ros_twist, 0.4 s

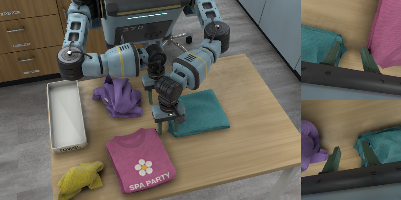R 463 -26 818, 20 1 -98, 0 100 1, 49. L 620 -28 818, 10 0 -99, -1 -100 0, 49. Base. Camera 1322 -282 1828, -64 17 -75, 24 97 1

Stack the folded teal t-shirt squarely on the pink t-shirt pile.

right_twist: {linear: {x: 0.001, y: -0.008, z: 0.046}, angular: {x: -0.01, y: 0.00, z: 0.00}}
right_gripper: {position: 0.052}
left_twist: {linear: {x: 0.000, y: -0.003, z: 0.047}, angular: {x: 0.00, y: 0.00, z: 0.00}}
left_gripper: {position: 0.052}
cmd_vel: {linear: {x: 0.000, y: 0.000}, angular: {z: 0.000}}
